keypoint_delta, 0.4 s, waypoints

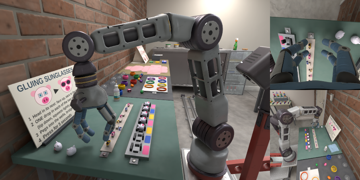R -107 279 409, 15 99 -8, -98 16 8, 38, tips 18 -27 147, 18 27 147, -18 27 147, -18 -27 147. Camera 332, 0 32 95, 100 -1 0

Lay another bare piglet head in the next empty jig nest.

R448506472482508536510492448t500500500i500500500m500500500r500500500
